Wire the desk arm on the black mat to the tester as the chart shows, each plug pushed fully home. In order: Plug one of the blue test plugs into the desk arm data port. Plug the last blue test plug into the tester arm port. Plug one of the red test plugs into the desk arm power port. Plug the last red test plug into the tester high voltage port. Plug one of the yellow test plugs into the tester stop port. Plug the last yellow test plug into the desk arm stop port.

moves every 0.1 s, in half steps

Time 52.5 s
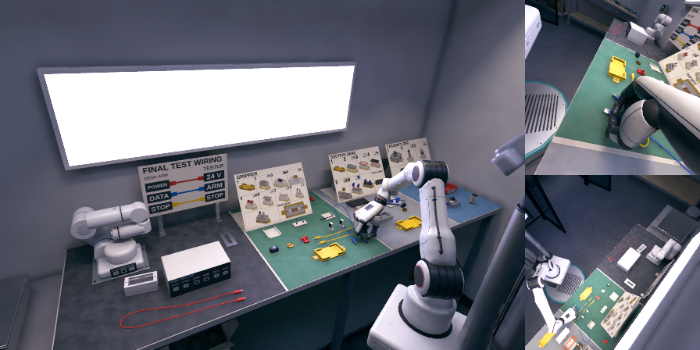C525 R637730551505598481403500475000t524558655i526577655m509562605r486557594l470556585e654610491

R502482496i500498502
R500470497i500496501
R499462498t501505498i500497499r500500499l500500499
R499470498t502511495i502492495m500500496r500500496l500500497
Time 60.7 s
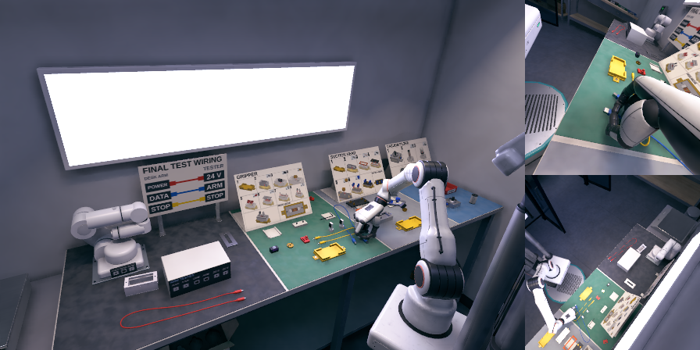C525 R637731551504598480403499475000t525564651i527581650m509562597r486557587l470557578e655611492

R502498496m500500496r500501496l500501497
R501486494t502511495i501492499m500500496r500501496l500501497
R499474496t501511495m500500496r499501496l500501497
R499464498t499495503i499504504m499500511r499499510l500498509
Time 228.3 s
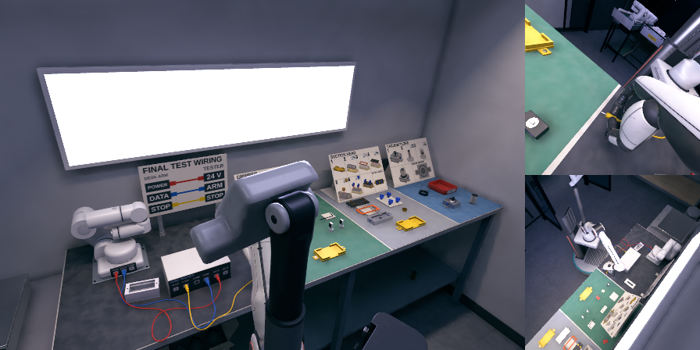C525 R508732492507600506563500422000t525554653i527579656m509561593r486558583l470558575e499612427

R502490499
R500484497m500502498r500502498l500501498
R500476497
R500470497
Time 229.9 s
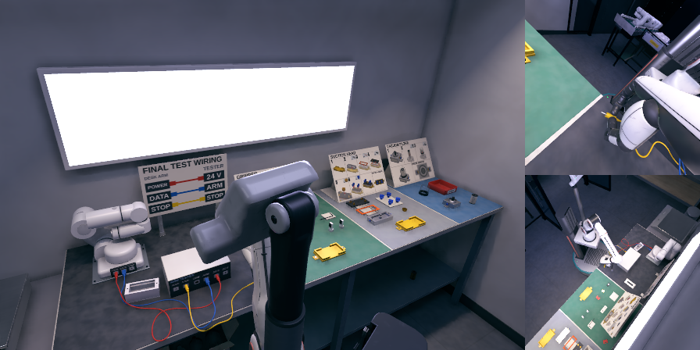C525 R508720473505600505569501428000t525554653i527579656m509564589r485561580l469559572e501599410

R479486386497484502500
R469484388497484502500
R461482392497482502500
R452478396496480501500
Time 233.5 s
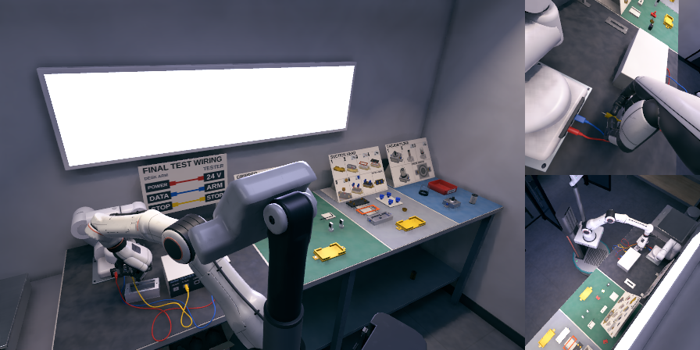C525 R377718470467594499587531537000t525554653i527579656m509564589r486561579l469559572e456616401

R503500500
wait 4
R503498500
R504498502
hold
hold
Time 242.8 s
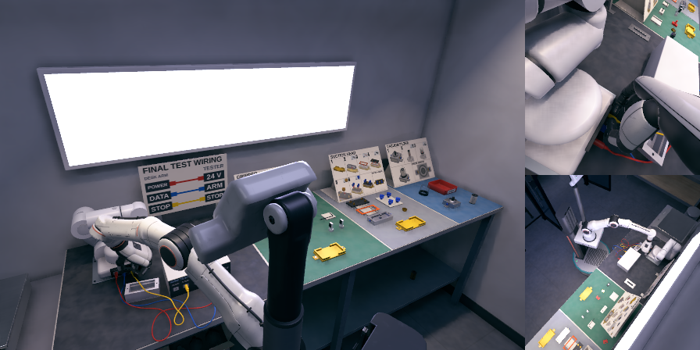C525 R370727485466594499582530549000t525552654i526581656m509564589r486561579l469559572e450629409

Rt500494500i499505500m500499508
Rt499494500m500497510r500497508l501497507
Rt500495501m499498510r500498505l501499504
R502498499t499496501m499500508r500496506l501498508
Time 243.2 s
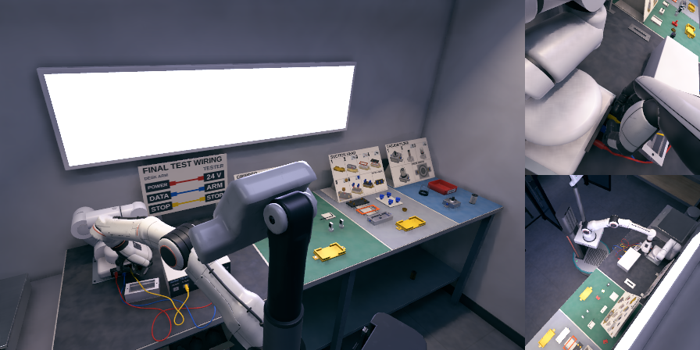C525 R370727485466594498582530548006t525547653i525587656m509561601r486558586l469557578e450629409

R506490495t500496502r500498505
R510480490t499497502m500501503l501499505
R517464480t500500501r500500503
R524456469t500503500r500501502
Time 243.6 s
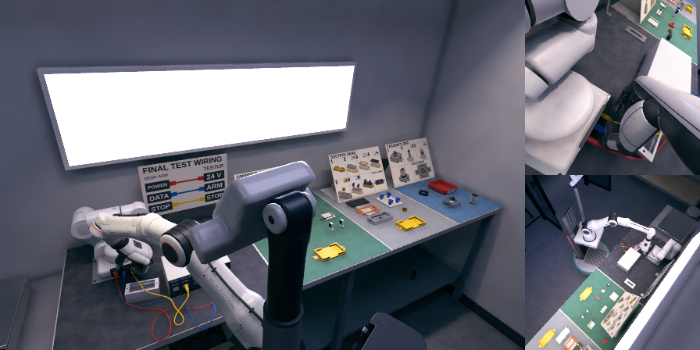C525 R373721482466594499582530549009t524544655i525587656m509562605r486556592l470555584e452624407

R523454460m500500501r500501502
R521460454
R516470461
R512478469
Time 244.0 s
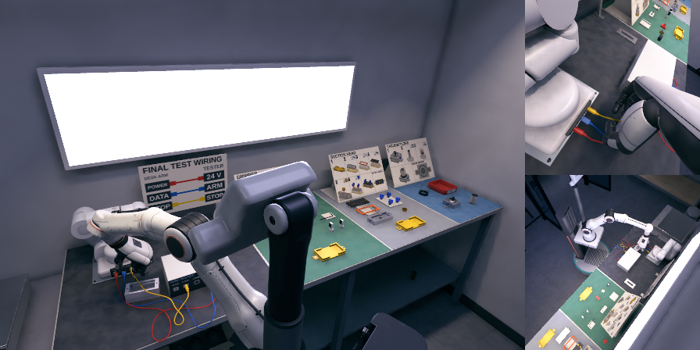C525 R376714473466594499582530549006t524547655i525587656m509561605r486557593l470555584e458615401

R507488482
R504494492
R503498498
hold
hold
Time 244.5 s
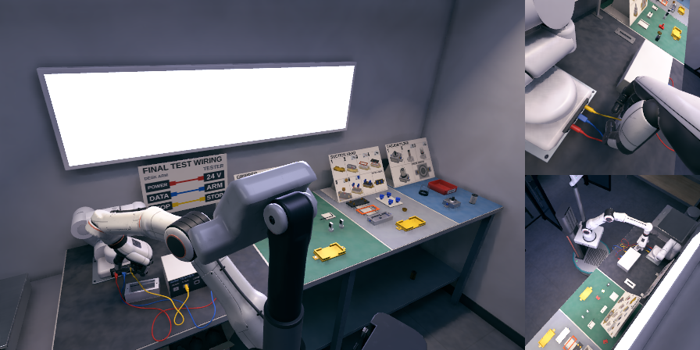C525 R377713471466594499582530549006t524547655i525587656m509561605r486557593l470555584e459613400

R509482486
R517460472t500497500i499503500
R522434459t500491500i499509500
R525422454t499486501i498513500
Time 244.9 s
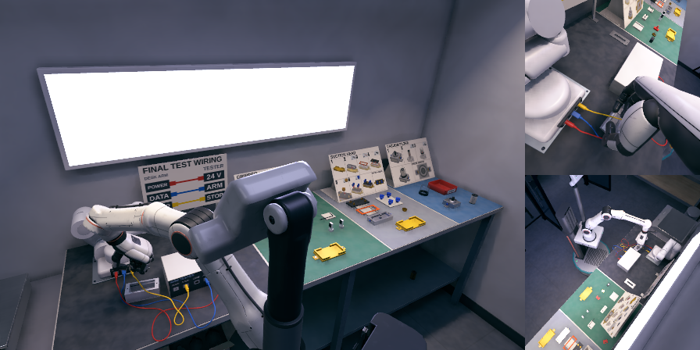C525 R380703465466594499582531549015t524541655i524593656m509562605r486557593l470555584e463607395

R524418455t497484509i497516510
R521424462t496486515i498510513
R516436468t496493512
R513454478t499498505i500503505
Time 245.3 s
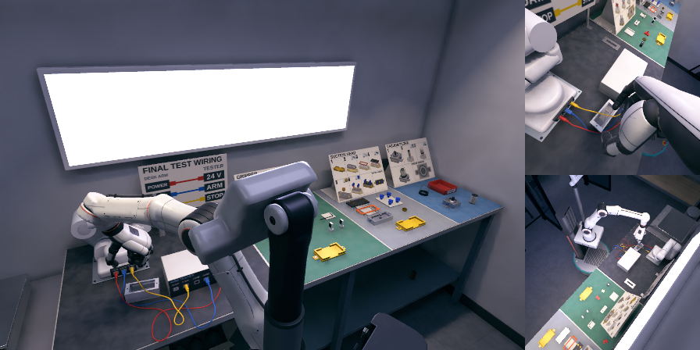C525 R384688457466594499582530549038t520525669i522606669m509562605r486557593l470555584e471600389

R509474488t499499501
R505488496t498497501
Rt501499500
Rt502500500
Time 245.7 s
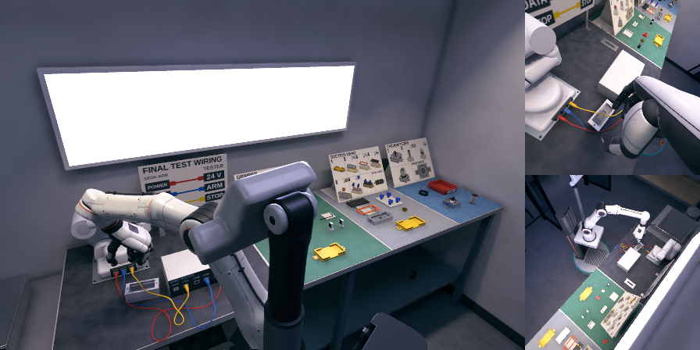C525 R385685456466594499582530549040t520524670i522609671m509562605r486557593l470555584e472599388

hold
hold
hold
hold
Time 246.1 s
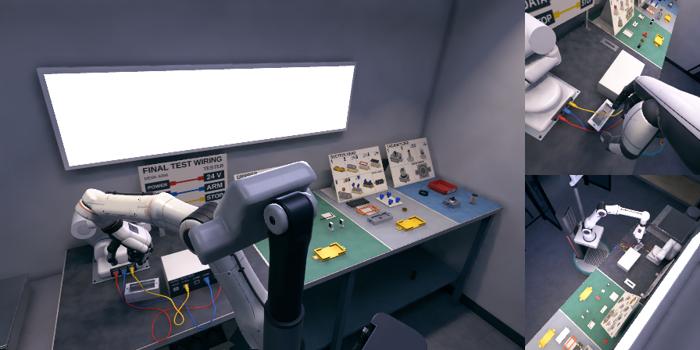C525 R385685456466594498582530549040t521524670i522609671m509562605r486557593l470555584e472599388

R502498499
hold
hold
hold
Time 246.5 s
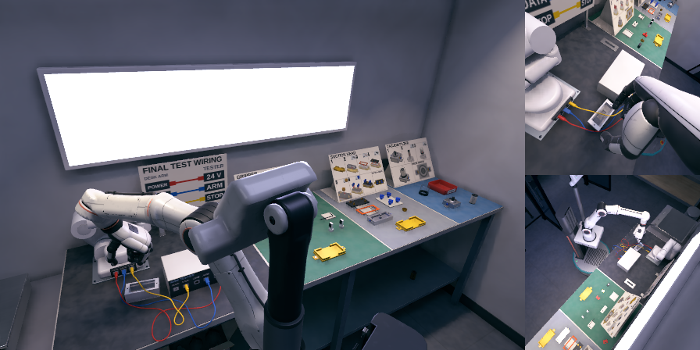C525 R385685456466594498582530549040t521524670i522609671m509562605r486557593l470555584e472599388

done
